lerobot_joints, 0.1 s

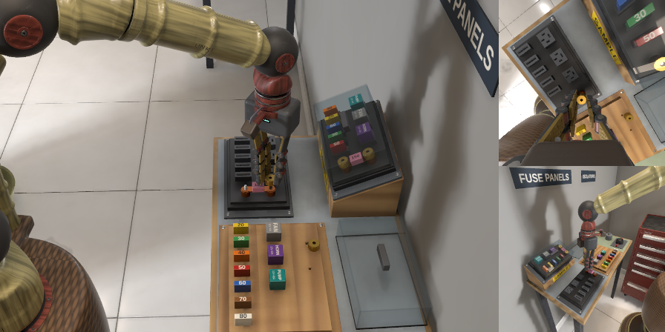R joints -32 -6 49 75 0 61 -36, 497 291 69, 0 0 -100, 93 -38 1, 19. Torso joints 89. Camera 548 -599 906, -8 73 -68, 99 10 0
{"j1.pos": -32.0, "j2.pos": -5.8, "j3.pos": 49.5, "j4.pos": 74.9, "j5.pos": -0.3, "j6.pos": 61.1, "j7.pos": -35.7, "grip.pos": 14, "t1.pos": 89.1}

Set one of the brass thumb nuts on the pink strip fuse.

{"j1.pos": -31.9, "j2.pos": -5.8, "j3.pos": 49.6, "j4.pos": 75.0, "j5.pos": -0.3, "j6.pos": 60.7, "j7.pos": -35.8, "grip.pos": 0, "t1.pos": 89.1}
